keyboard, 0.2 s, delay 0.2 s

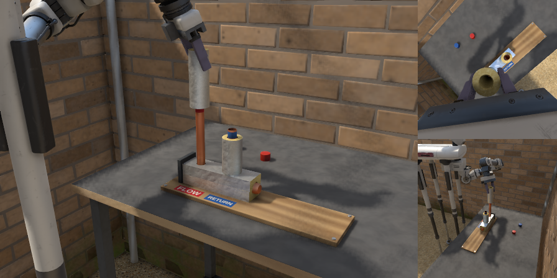R -22 169 950, 35 92 16, 42 0 -91, 45. Base. Camera 483, -1 35 94, 100 2 0

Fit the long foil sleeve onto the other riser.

> f6 x4
